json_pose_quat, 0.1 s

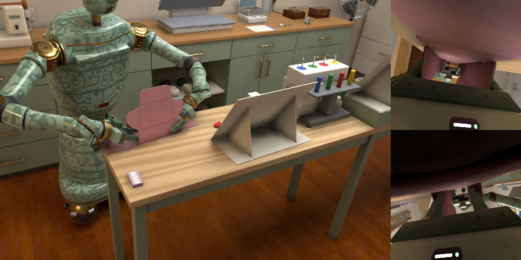R 563 -134 784, 17 88 -44, -98 19 0, 57. L 588 10 783, -15 -85 -50, 98 -18 0, 104. Base. Camera 1482 -847 1515, -55 65 -52, 74 67 5
{"right": {"position": [0.563, -0.134, 0.784], "rotation": [0.410, -0.540, 0.653, 0.337], "gripper": 0.057}, "left": {"position": [0.588, 0.010, 0.783], "rotation": [0.321, 0.664, 0.556, -0.384], "gripper": 0.104}, "base": [0.000, 0.000, 0.000]}

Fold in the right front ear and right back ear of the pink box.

{"right": {"position": [0.564, -0.123, 0.785], "rotation": [0.410, -0.539, 0.653, 0.339], "gripper": 0.066}, "left": {"position": [0.587, 0.007, 0.782], "rotation": [0.322, 0.665, 0.554, -0.383], "gripper": 0.099}}
